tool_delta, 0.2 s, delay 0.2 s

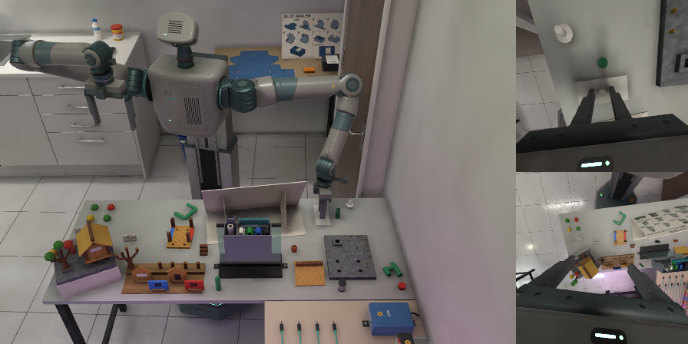R -517 907 1392, 0 100 0, 97 0 -26, 128. L 251 1470 1512, 0 100 0, 1 0 -100, 35. Base. Camera 1491, -1 63 77, 100 2 0

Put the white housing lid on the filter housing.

R500500500 L500500496500500500465 B500500500
